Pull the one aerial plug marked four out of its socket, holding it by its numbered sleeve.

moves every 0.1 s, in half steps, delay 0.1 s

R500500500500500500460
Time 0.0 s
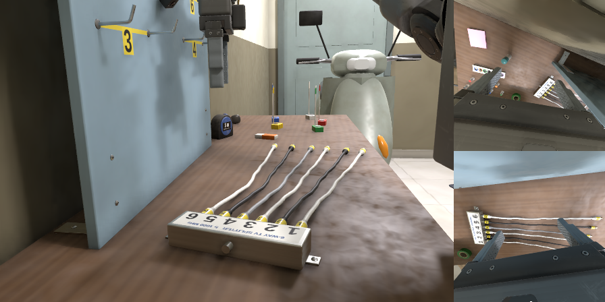C513 R496513410500600500506500600110e539436454 L450487318500600500506500600110e509428289

R507502487500490500460
R517508466500476500460e497486486
R525514444500464500460e488482475
R531518423500458500460e475484466
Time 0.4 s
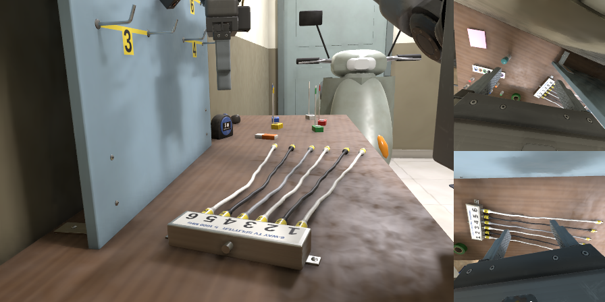C513 R500515402500600500486500599060e538434451 L450487319500600500506500600110e509428289

R530524413500454500460e460486455
R524528409500454500462e451486446
R518532410498456500500e444492437
R512538411498456498500e440498431
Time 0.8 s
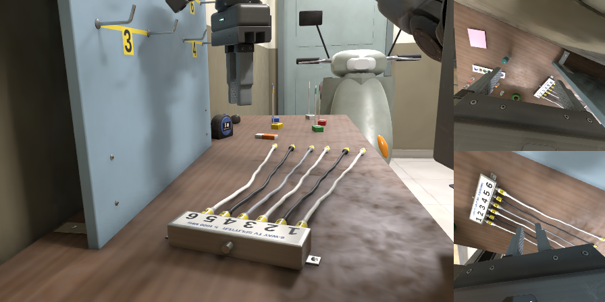C513 R505521383500600501455499589015e528431439 L450487319500600500506500600110e509428289

R502544413498454498500
R495552418498454500500
R492562428498456500500
R489572441500456500500
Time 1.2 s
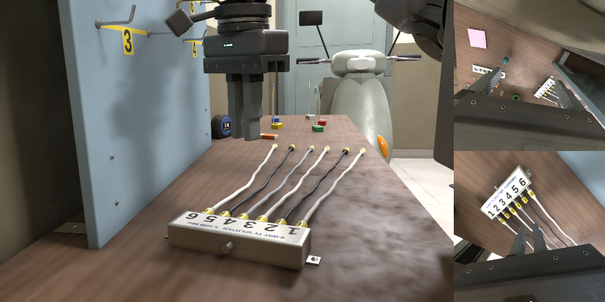C513 R504533366500600501428500569015e513435423 L450487318500600500506500600110e509428289

R488572459500456500500
R492562477498454502500
R495546488498462502500
R500534496500474500500e483520487
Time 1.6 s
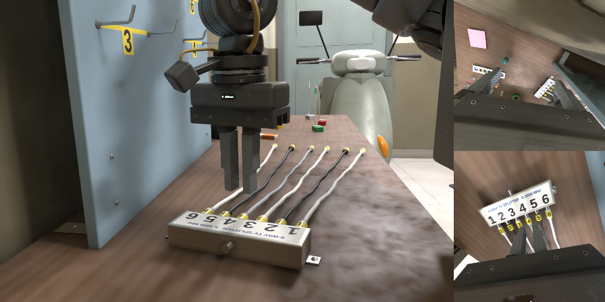C513 R502546361500600500411500545015e503444415 L450487319500600500506500600110e509428289

R500520500500486500500
R500510500
R500504500500498500500
hold
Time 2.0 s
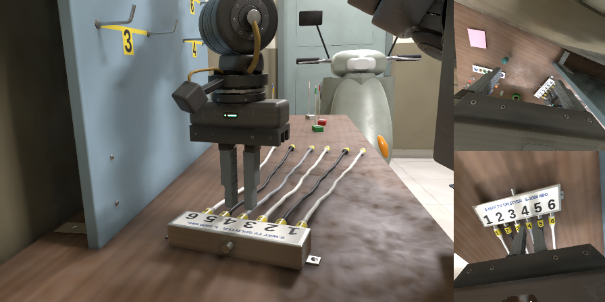C513 R502548361500600500409500541015e502446414 L450487319500600500506500600110e509428289

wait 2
R500502500
R502508500
R502510500
R500510500
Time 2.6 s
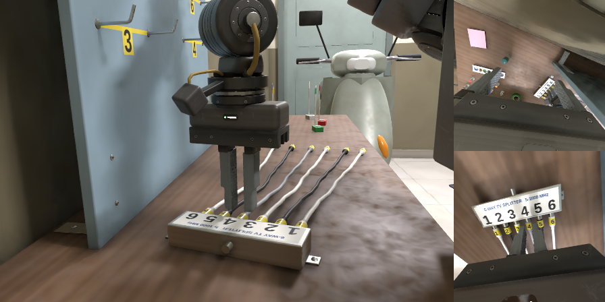C513 R502549361500600500409500540015e501447413 L450487319500600500506500600110e509428289

R500510500
R500510500
R500510500
R500510500
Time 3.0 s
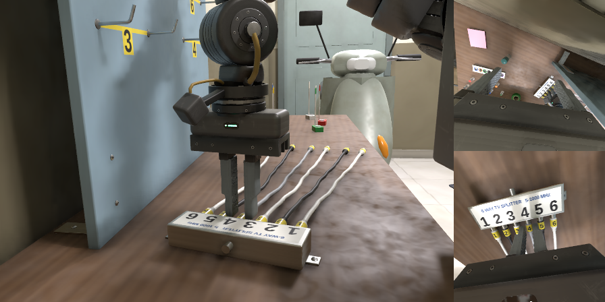C513 R502551361500600500409500541015e500449413 L450487319500600500506500600110e509428289

R500512500
R500512500
hold
R500502500
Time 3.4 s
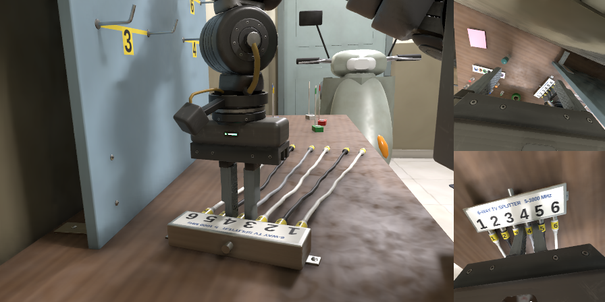C513 R502553362500600500409500541015e499450413 L450487319500600500506500600110e509428289

hold
hold
R500500500500500500485
hold
hold
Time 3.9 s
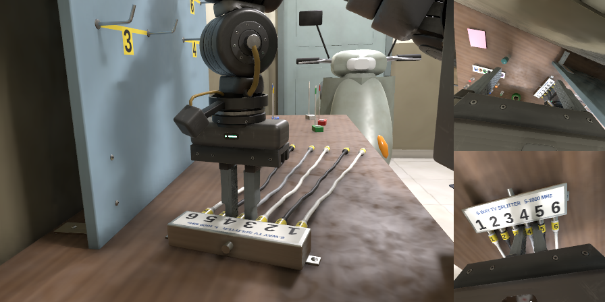C513 R502554362500600500409500540012e499451413 L450487319500600500506500600110e509428289

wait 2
R502500502
R503500506
R505500512
R508500517500500500500
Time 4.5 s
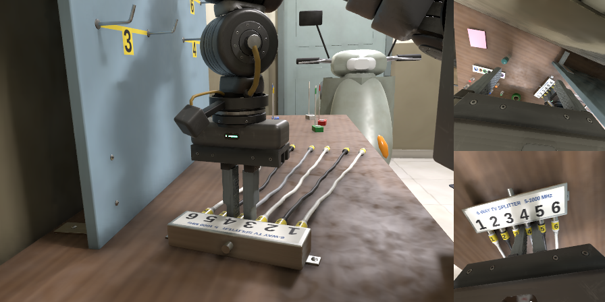C513 R502554362499600499409500540012e499451414 L450487318500600500506500600110e509428289

R512500525
R515498533
R515500537
R512502525
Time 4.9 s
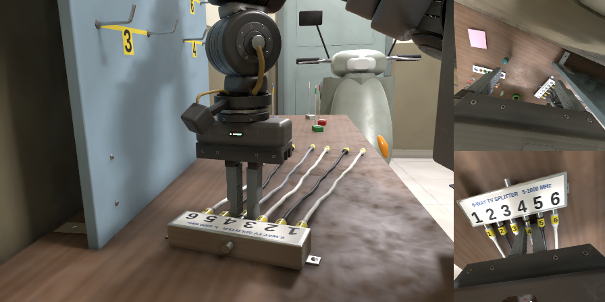C513 R505554367500600500409500541012e500451418 L451487319500600500506500600110e509428289

R507506513
R503508508
R503508506
R502506504
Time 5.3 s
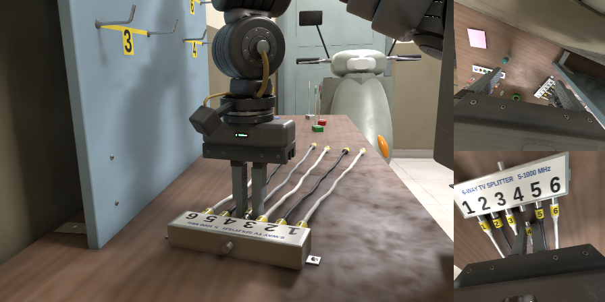C513 R505555369500600500409500540012e500452420 L450487319500600500506500600110e509428289

hold
R500502498
hold
hold
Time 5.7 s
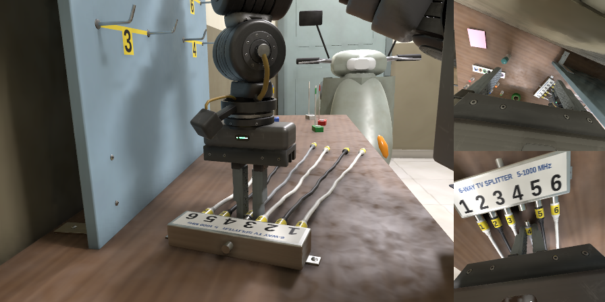C513 R505556369500600500409500541012e500453420 L450487318500600500506500600110e509428289

R500500500500500500510
R500500500500500500506
hold
R500490500
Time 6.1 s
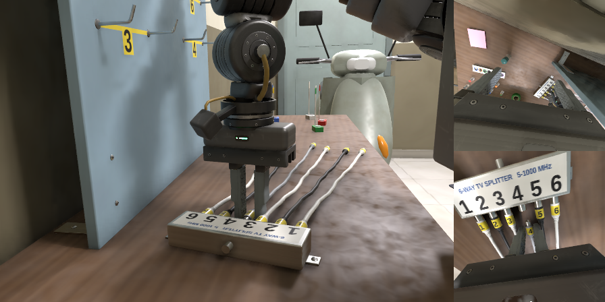C513 R505556369500600500409500541018e500453420 L450487319500600500506500600110e509428289

R500478500
R502456500e525458506
R502432500500500500540e537440511
R500414500500500500540e550432516
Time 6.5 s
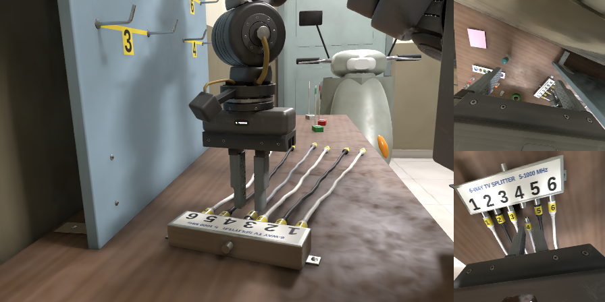C513 R505547369500600500409500541018e505445421 L450487319500600500506500600110e509428289

R500404500500500500540
R500414500500500500540
R502434500500500500540
R500462500500500500540
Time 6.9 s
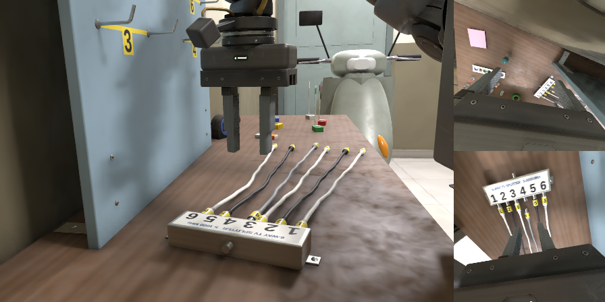C513 R506528369499600500409499540055e516433425 L451487319500600500506500600110e509428289

R500484500500500500533
hold
hold
hold
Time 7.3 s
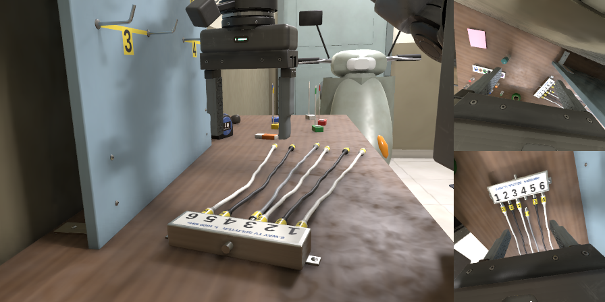C513 R506527369499600500409500540081e517432426 L450487319500600500506500600110e509428289

hold
hold
hold
hold
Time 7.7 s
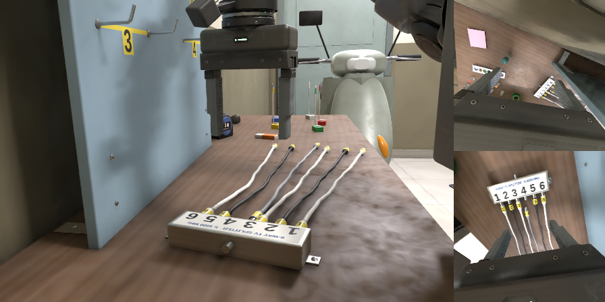C513 R506527369499600500409499540081e517432426 L450487319500600500506500600110e509428289

hold
hold
hold
hold
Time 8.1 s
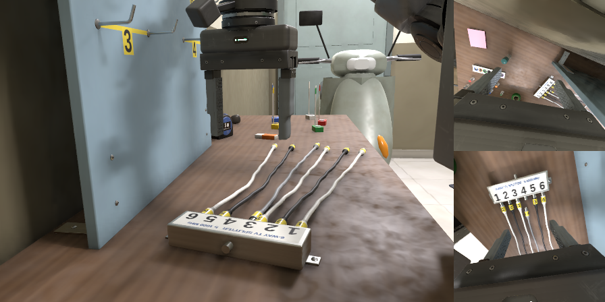C513 R506527369499600500409499540081e517432426 L450487319500600500506500600110e509428289

hold
hold
hold
hold
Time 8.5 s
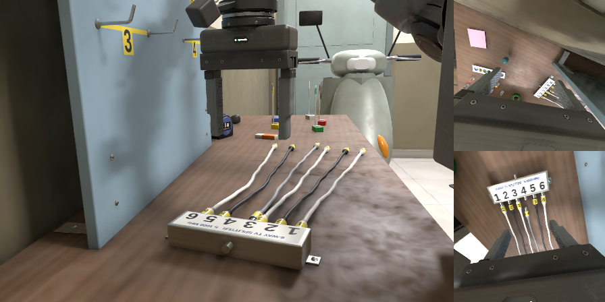C513 R506527369499600500409499540081e517432426 L450487319500600500506500600110e509428289

done
